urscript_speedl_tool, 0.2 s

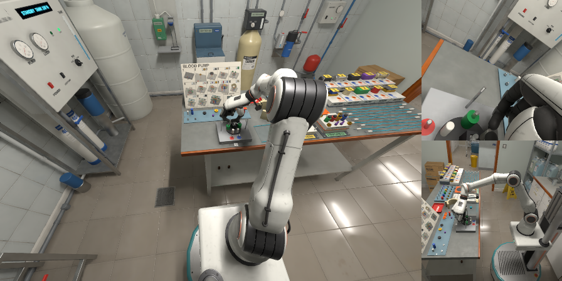R 122 604 652, -3 100 1, -97 -3 24, 0, tips 24 53 154, 27 80 156, 9 64 89, -14 60 80, -31 60 72. Base. Camera 671, 0 77 64, 100 0 0

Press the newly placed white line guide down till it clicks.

speedl(in_tool([-0.014, 0.002, -0.044, 0.00, 0.00, 0.00]), a=5)
rq_move(255)
set_thumb([-0.012, -0.099, 0.048])
set_index([-0.016, 0.097, 0.056])
set_middle([0.000, 0.000, 0.000])
set_ring([0.000, 0.000, 0.000])
set_little([0.000, 0.000, 0.000])
set_base([0.000, 0.000, 0.00])
